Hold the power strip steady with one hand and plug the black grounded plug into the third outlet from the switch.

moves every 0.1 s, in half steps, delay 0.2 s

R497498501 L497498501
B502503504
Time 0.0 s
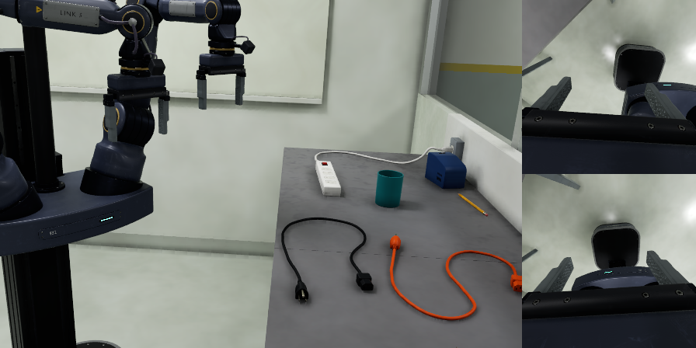C519 R440577518500600500428500430110e362511508 L478571582500600500429500430110e420511634

B506512513
B511525526
B517537539
B521548551
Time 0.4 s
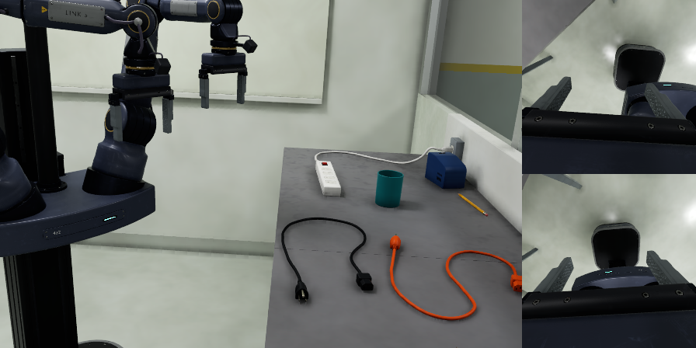C519 R449577524500600500432501427110e370511510 L484570589500600501432500426110e423511638

B524555558
B525558561
B525558561
B524556560
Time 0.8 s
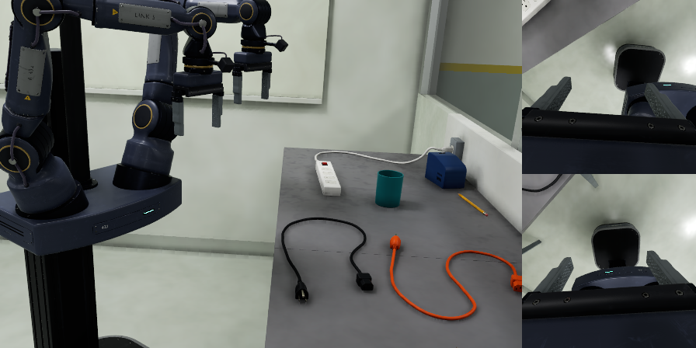C519 R481577549500600500445500416110e403511520 L504571619499600500446500416110e435511655

B521550554
B518541544
B514531533
B509519520
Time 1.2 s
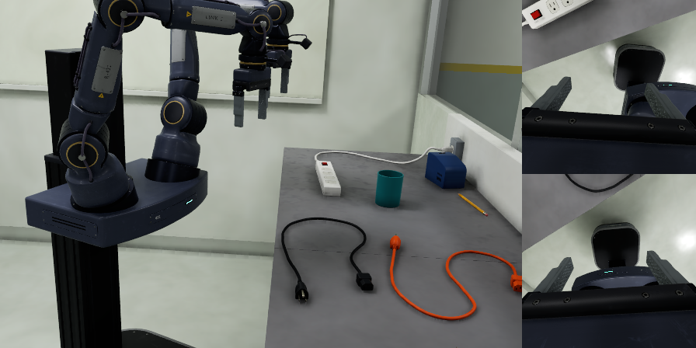C519 R502577572500600500457500410110e432510535 L516571645499600500457500410110e443511674

hold
hold
hold
hold
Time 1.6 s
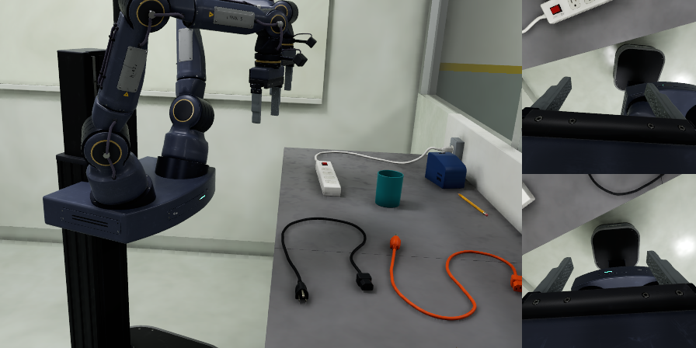C519 R506576578500600500460500408110e439510539 L518570651500600500460500408110e444511679

hold
hold
hold
R498504490499496502460 L500502500500502500470
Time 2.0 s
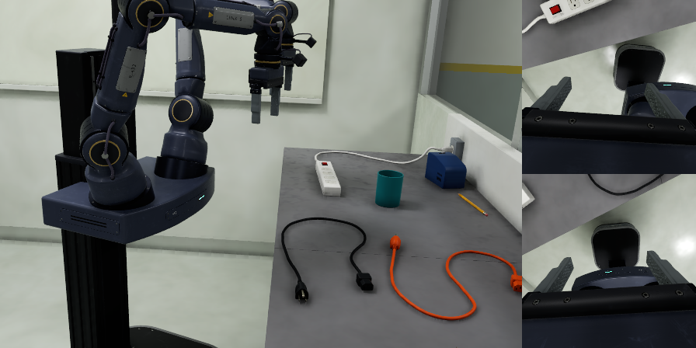C519 R507577578500600500460500408110e439511539 L518571652499600500460500408110e445511678

R498510481498490504460 L505508503498506499500
R502516470496484507460 L511514506496510498500
R502520461494478508500 L514518507497514496500
R506526449492474512460 L520524510496516495500
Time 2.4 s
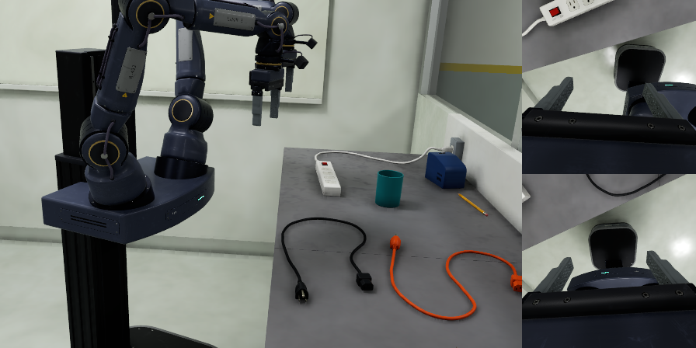C519 R507579575497600499466498406102e440511538 L520572652500600499457499410090e445511678

R506530440491468513463 L524528510496520495500
R508532437491466513500 L526530511495520497500
R507534434491466513500 L526530511496522495500
R506532436491466513500 L525530513494522495500
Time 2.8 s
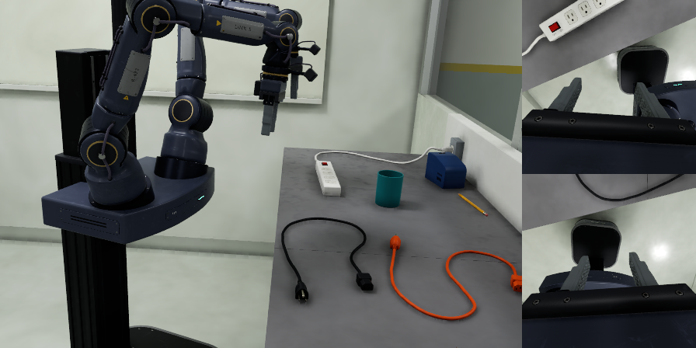C519 R509585563489599491488490401050e445514536 L525578654502600495445497417080e449510677

R506532436491466513500 L525528513494522495500
R509532435489466512500 L525530513494520495500
R510534433489466512500 L526530511496520495500
R508532437491466513500 L524530510496520495500
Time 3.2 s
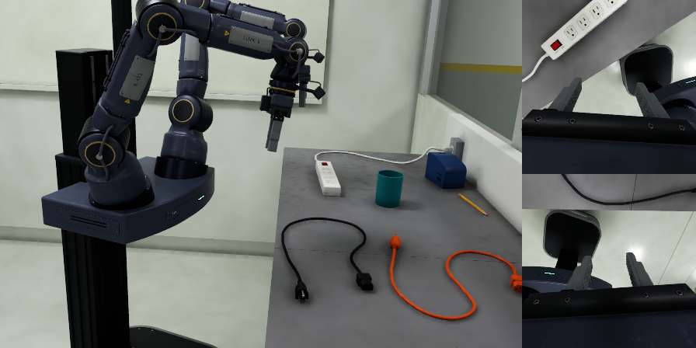C519 R511592549483597481514483402050e450517533 L531585657504599490432495426080e453509675

R508532437491466513500 L526528511494520495500
R509532435490466515500 L525530513494522495500
R509532435489466512500 L525528513496522495500
R509532435489466512500 L525528513496520495500
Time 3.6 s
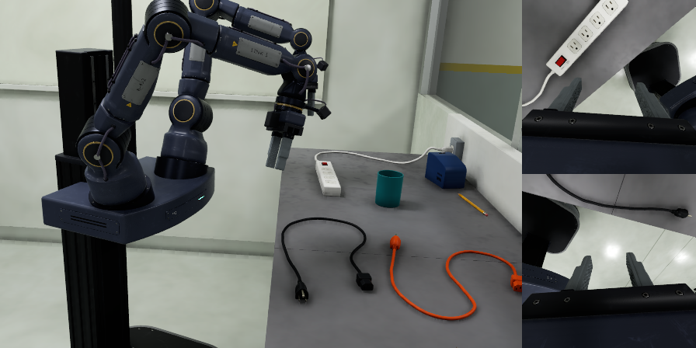C519 R514600534479593469543480412050e454520531 L537593660505599485421495440080e459509673

R509532435491466513500 L526530511495520497500
R511532436491466513500 L523530512493520496500
R513532435491466513500 L526530511494522495500
R511532436491466513500 L525528513494522495500
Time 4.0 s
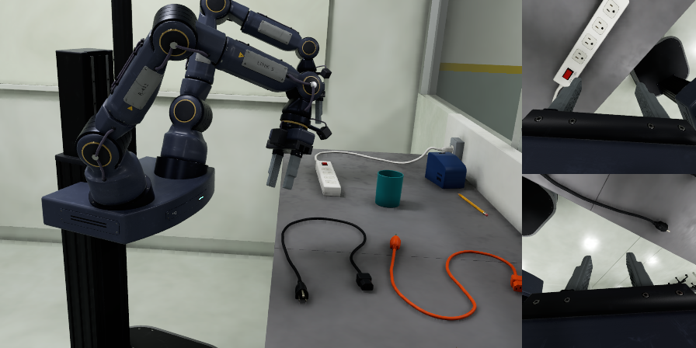C519 R516607521479588457565480427050e458524528 L543599662504598480412494452080e468510671

R512530434489466512500 L526530511496520495500
R511530436489466512500 L524530510496520495500
R513532437491466513500 L523528512496520495500
R513532437491466513500 L523528512494522495500
